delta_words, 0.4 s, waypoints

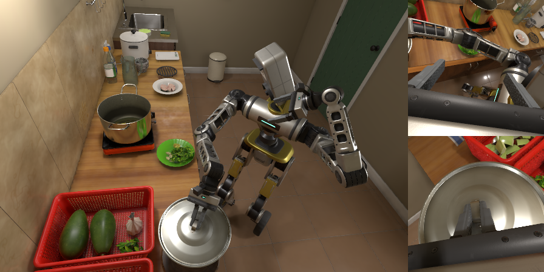R 40 836 418, -27 70 -67, -93 0 37, 15. L 323 539 749, -69 63 36, 34 -16 93, 110. Camera 1844, 6 68 73, 100 -9 0

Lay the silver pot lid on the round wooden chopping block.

R right 3 down 63 near 33 ccw 2 close 15 L right 0 tipaway 0
